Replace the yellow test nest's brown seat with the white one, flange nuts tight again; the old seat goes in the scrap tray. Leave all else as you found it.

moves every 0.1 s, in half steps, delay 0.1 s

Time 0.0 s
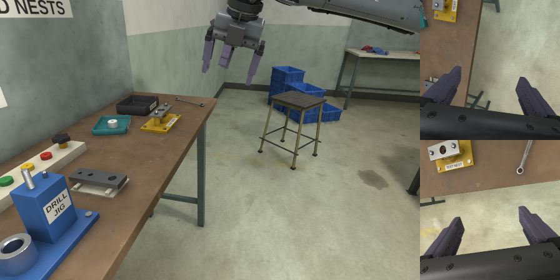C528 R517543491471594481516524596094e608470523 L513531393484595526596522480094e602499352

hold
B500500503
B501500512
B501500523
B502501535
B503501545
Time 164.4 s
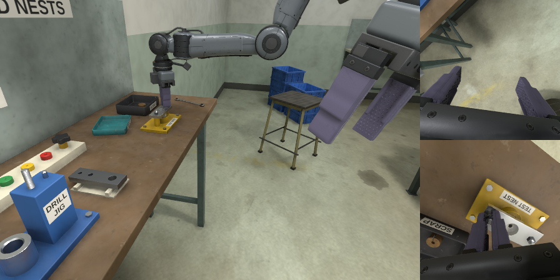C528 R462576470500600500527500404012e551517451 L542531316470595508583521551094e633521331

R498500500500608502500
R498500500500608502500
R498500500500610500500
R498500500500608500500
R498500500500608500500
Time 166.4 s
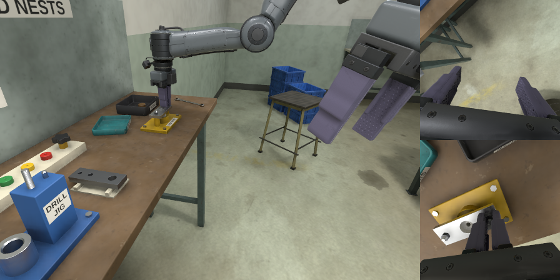C528 R462576470500600500547500588025e537511445 L542531316470595508583521551094e633521331

hold
hold
hold
R500482502502492502500e514508523
R500466502502480502500e527514544
R505462510504454504500
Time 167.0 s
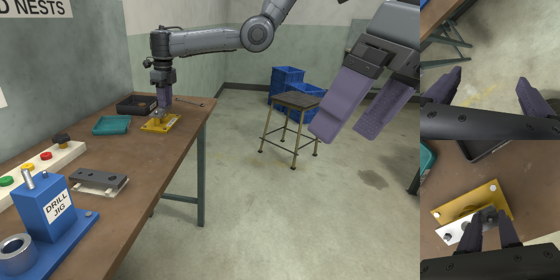C528 R462574470499600501544500590029e540512450 L542531316470595508583522551094e633521331

R511464519509428507503
R523478536511414507500
R534494552512408505500
R536500557514406505500
R536500557516408505500
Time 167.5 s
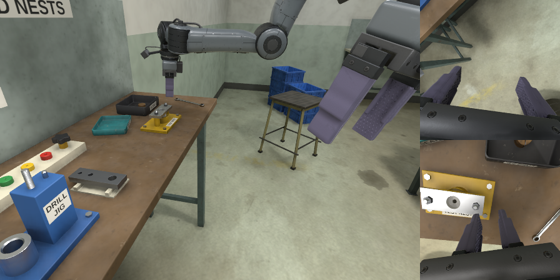C528 R469567481490599507463489592032e556518456 L542531316471595508583521551094e633521331

R536500557520408503500
R536500557522408502500
R536500557524408500500
R536500557526410498500
R537500559528410496500
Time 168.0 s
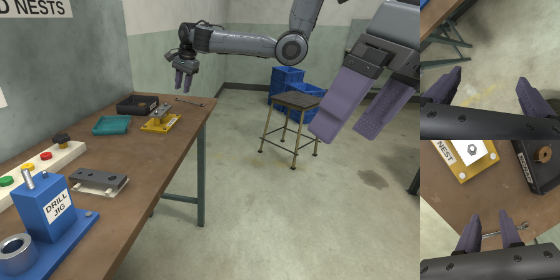C528 R478567495480597514409476535032e571521451 L542531316470595508583521551094e633521331

R534500558530410496500
R534498556532412496500
R536500555534412493500e530500494
R532508550533416492500
R523514538531424492500
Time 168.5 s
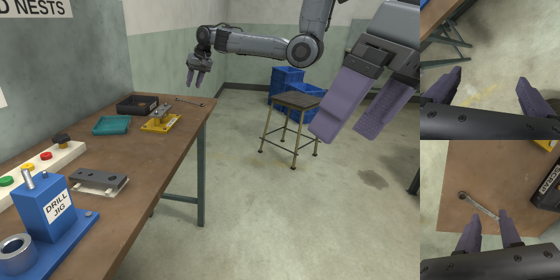C528 R488567511470593522416485448032e579522448 L542531316470595508583522551094e633521331

R511520519525442492500
R504520506518462495500
R500512502508482497500
hold
hold
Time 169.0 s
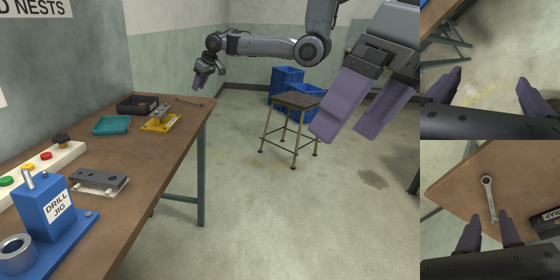C528 R490572516465591524443500418032e584521453 L542531316470595508583521551094e633521331

R500500498
R500502500
R498514500
R494530502
R492546505
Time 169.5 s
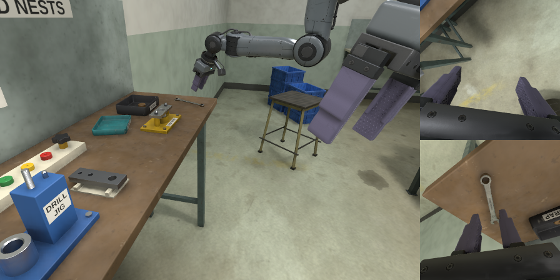C528 R490575516465591524442500418032e584521454 L542531316470595508583522551094e633521331

R490556505
R492550503
R496540502
R498532502
R500522500
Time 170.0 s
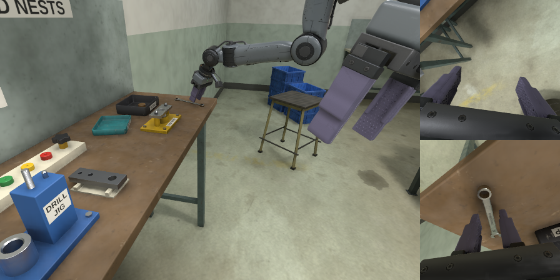C528 R488587516465591524442500418032e583521458 L542531316470595508583522551094e633521331

R500510500
hold
hold
R500500500500500500468
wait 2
R498500500
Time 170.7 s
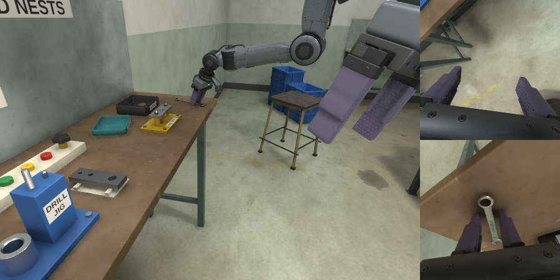C528 R488589517465591524442500418032e583521458 L542531316470595508583521551094e633521331

hold
hold
hold
hold
R500480498500494500500
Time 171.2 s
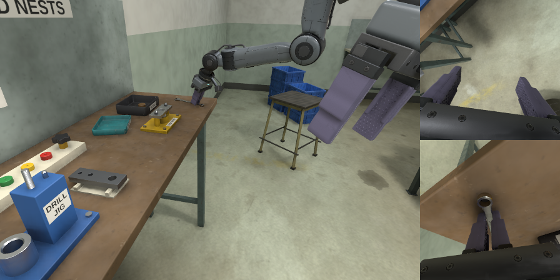C528 R488589516465591524443500418012e583521458 L542531316470595508583521551094e633521331

R500458498500484498500
R498438498498470494500
R498422494497458492500
R499420486498450494500
R504432474498448496500
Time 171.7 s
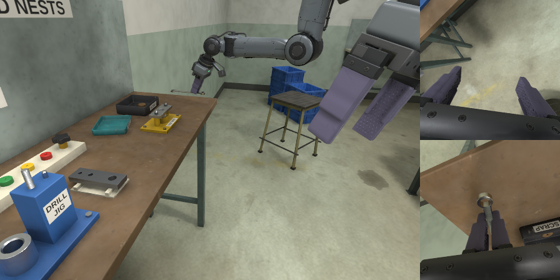C528 R487572515464592512471501404012e574521453 L542531316470595508583522551094e633521331

R506456447498448496500
R508478425498448498500
R511494409496448500500e407472403
R511504405496448502500e414462394
R506516417496450504500e442470424
